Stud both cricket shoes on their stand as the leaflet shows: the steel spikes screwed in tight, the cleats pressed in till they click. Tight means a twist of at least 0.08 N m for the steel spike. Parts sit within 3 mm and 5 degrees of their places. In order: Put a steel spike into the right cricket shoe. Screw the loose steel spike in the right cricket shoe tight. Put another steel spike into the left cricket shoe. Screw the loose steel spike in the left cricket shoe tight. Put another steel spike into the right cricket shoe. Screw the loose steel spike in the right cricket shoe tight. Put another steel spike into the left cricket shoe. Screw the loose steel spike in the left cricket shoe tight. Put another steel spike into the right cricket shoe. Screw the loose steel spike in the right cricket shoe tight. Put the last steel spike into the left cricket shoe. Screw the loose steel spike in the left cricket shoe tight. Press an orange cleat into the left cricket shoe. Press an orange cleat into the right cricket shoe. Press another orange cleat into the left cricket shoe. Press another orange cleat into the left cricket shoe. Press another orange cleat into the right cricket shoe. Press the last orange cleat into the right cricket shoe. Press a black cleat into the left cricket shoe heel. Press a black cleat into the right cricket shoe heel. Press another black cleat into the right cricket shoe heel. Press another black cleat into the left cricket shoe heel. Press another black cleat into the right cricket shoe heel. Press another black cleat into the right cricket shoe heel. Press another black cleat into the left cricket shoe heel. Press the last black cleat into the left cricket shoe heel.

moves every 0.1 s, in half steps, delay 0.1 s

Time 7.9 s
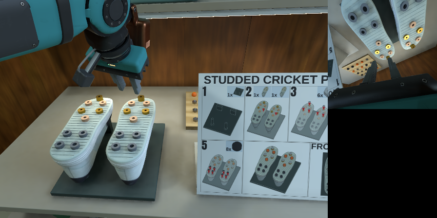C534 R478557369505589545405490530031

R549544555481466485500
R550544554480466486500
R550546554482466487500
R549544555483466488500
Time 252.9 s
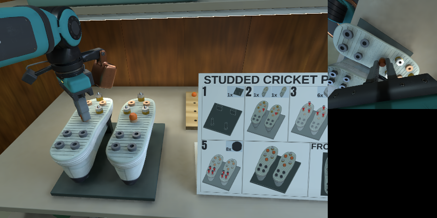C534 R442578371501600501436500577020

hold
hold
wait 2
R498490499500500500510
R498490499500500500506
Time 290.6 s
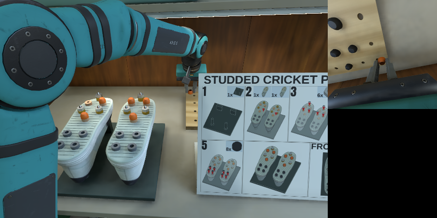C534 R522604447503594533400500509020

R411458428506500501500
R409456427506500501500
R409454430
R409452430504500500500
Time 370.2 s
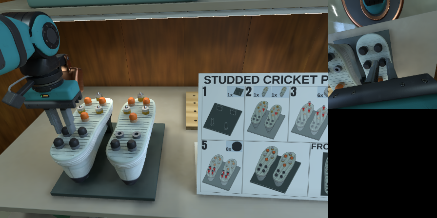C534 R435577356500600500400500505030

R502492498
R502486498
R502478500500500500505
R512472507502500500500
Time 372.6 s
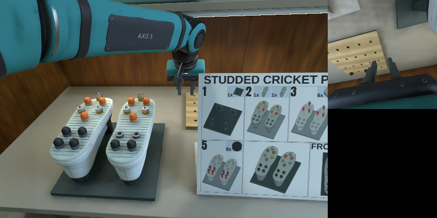C534 R517587414505594534401501511031

R604540555
R606538551498500500500
R606536551498498500500
R608534551496498500500
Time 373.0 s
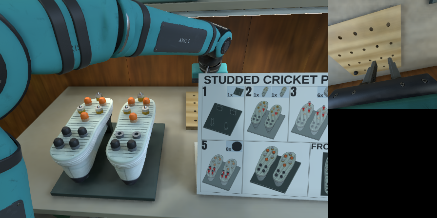C534 R537595425504594533401500510031

R608532552494500501500
R608526554492500501500
R606522554492500499500
R596514555490500499500
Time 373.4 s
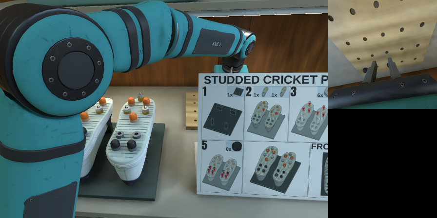C534 R558602435502596529400499510031

R583508548490500499500
R562502538490500501500
R541498526494500501500
R519496514
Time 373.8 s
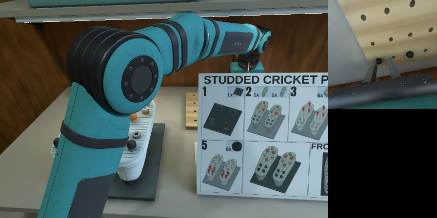C534 R575604445502598522400500509031

R506496503
R500496498500500498500
hold
hold
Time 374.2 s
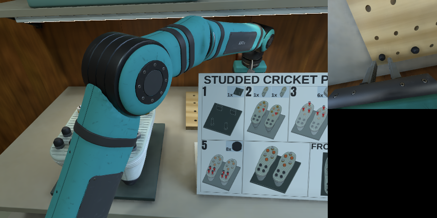C534 R578604447502598521400500509031

R500506500
R500514502
R498520504
R498518502
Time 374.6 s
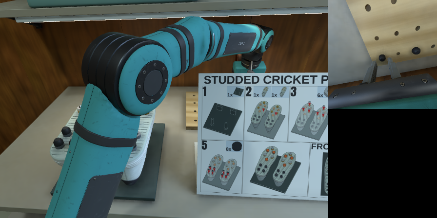C534 R578606447502598521400500509031

R498514502
R500510500
hold
R498500498
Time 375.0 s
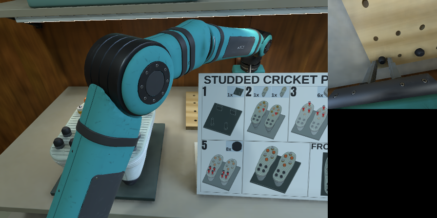C534 R578610448502598521400500509031

R498498498
R498498498500500500478
hold
hold
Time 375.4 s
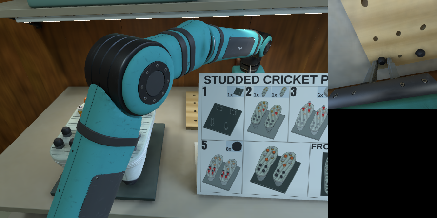C534 R578610448502598521400500509020

hold
R500490498
R500476498
R500472498
R498480498
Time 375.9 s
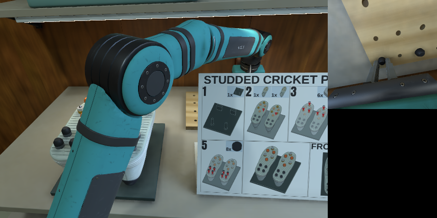C534 R578609448502598521400500509020

hold
R498496498
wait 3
R498494498
hold
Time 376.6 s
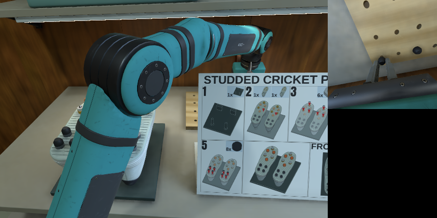C534 R578607448502598521400500509020

hold
hold
R489494489
R478490480502500500500
R456484464506500497500
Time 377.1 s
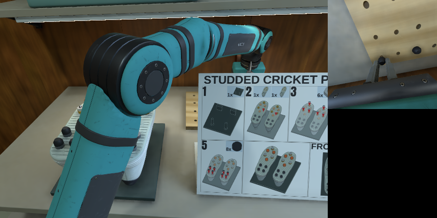C534 R577607448502598520400500509020

R435482450506502497500
R416480438506502497500
R403478431504502498500
R398478430502502498500
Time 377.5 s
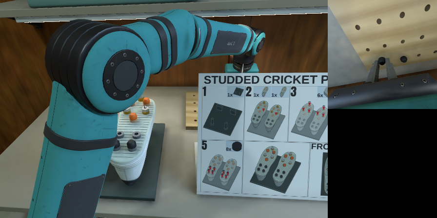C534 R566604439504597524401501510020

R394476431500502498500
R396474433498502498500
R396472433496502496500
R396468436496504496500
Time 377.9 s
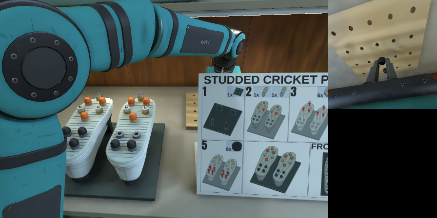C534 R547600426506597525401503512020

R395464434496502498500
R399458432494502501500
R404454430494502501500
R411450423494500501500
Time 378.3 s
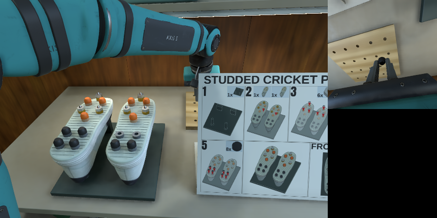C534 R527594414508597522401505513020

R418450416
R425450407496498503500
R431452402
R435454400499498504500
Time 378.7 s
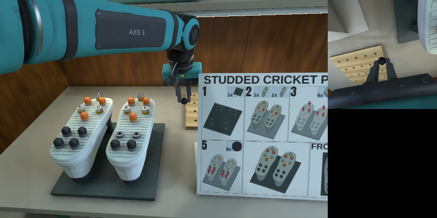C534 R511585399508598519401506513020

R439456397501498504500
R439458397500498504500
R437462395500498504500
R433468395500498504500
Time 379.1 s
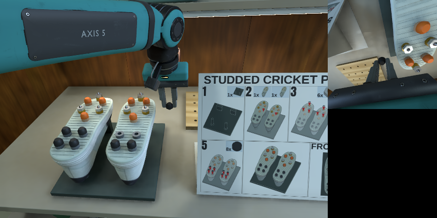C534 R499577380506598519401504512020

R430474397500498504500
R433480407500496504500
R441486420
R456492440500498502500
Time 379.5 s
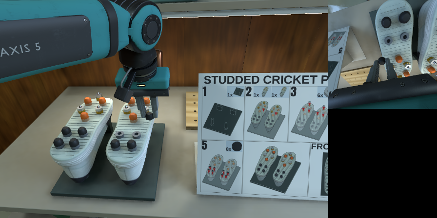C534 R486572361503598520400501510020

R470496459
R484498479500500502500
R495498490
hold
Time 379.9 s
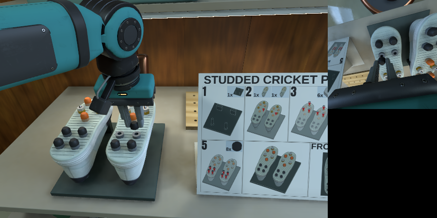C534 R479571352502598521400501509019

hold
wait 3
R502500500
hold
R502500500
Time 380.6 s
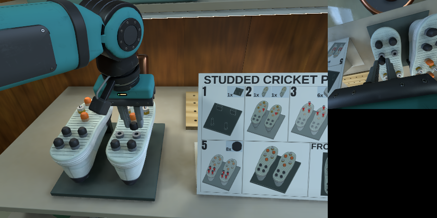C534 R479571352502598521400500509020

hold
hold
R500504500
R500510504
R500512504
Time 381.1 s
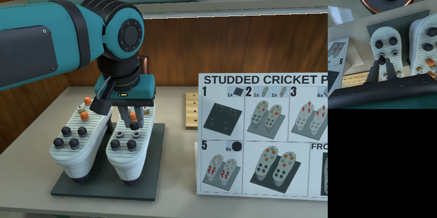C534 R479572352502598521400500509020

R502512502
R502510500
R500510500
R500508498
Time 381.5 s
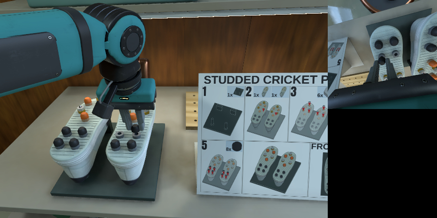C534 R480574353502598521400500509020

R500508498
R502508498
R500508498
R500506498
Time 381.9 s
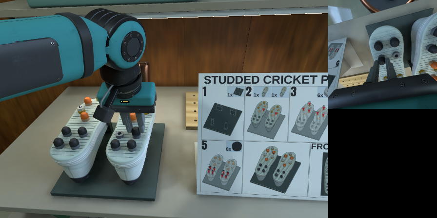C534 R480576353502598521400500509020

R500502498
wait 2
R500508498
R500514498
R500520498
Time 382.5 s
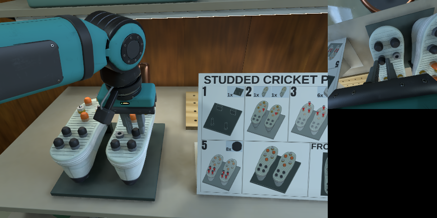C534 R480577353502598521400500509020

R500522498
R500522498
hold
R500514498
R500506498498500502504
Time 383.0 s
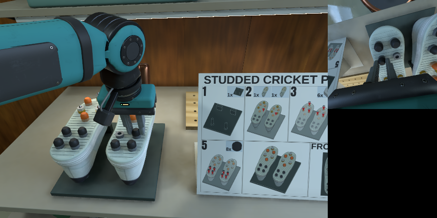C534 R480577353503598522400501509019

R500500498
R500496498
R500494498
hold
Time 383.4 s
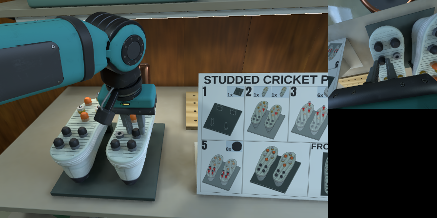C534 R480577353502598521400500509020

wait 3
R500492498500500500510
R500492498500500500506
R500494498
R502494498
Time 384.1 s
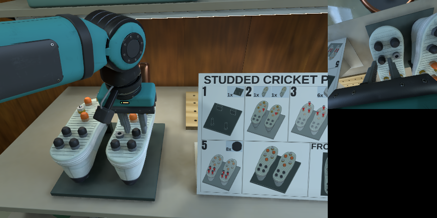C534 R480576353502598521400500509026

R502486496
R502478496500500500505
R506474503
R516474519
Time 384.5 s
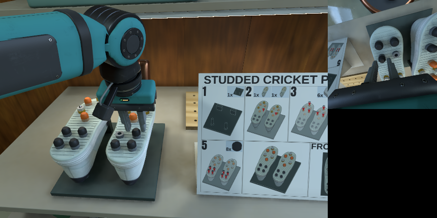C534 R480574352502598521400500509029

R534478543
R548486566
R560500585502500498500
R565512592
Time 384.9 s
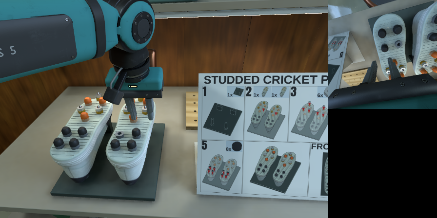C534 R485570360502598521400500509031

R563524595502502498500
R561530595502502498500
R557536595504502496500
R556538595
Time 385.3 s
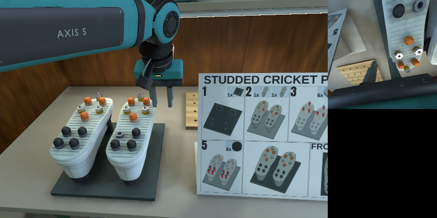C534 R497574378503598521401501510031

R556540595
R556542593504500498500
R558544591506500497500
R559544588506502497500
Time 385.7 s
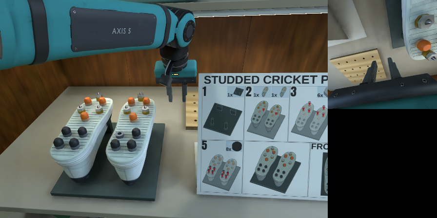C534 R508582397505597522401503510031

R563544586506502497500
R565544583506500499500
R569542581508498499500
R575540580508498501500
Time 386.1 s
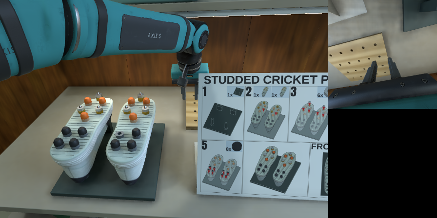C534 R520591414506597525401503511031

R577536580
R577532580506498501500
R577526581
R576522579504498502500
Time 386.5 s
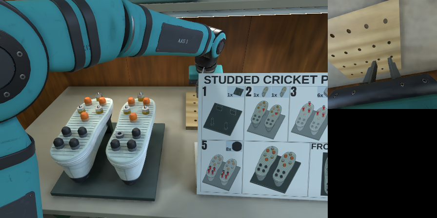C534 R535599430504596528401501510031

R569518574
R558514563
R542506546504500500500
R529502531
